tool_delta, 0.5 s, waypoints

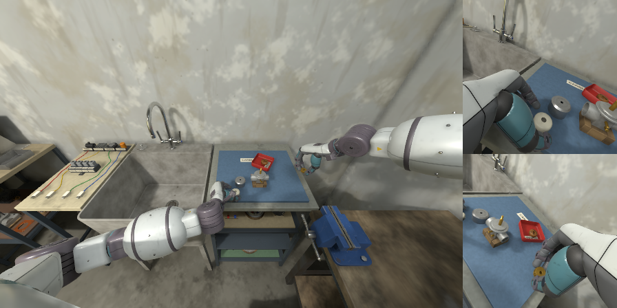R 334 495 507, -1 100 0, -41 0 91, 17, tips 22 40 153, 34 76 154, 9 78 154. L 9 614 472, 61 65 45, 59 0 -80, 34, tips 21 -21 153, 22 -96 154, 9 -54 93. Camera 654, 0 62 78, 100 0 0

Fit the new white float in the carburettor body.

R500500500500500500485t500509498i500497499m500495498 L499500511500500500498t500497500i500500500m500500500
